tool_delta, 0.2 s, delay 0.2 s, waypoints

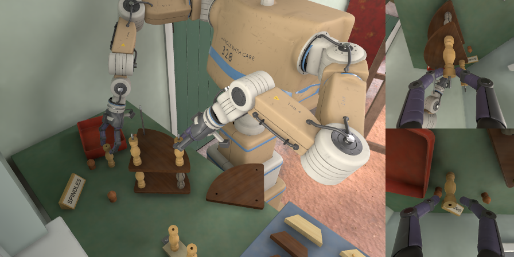R -308 705 710, -30 91 -30, 70 -1 -72, 40, tips 0 -29 146, 0 28 146. L -38 561 586, -59 77 25, -40 0 -92, 18, tips 0 17 145, 0 -18 146. Base. Camera 802, 0 66 75, 100 0 0

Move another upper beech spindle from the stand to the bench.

R500500500499500498501t500499500i500501500 L495500494500499499485t500483492i500528487 B500500500
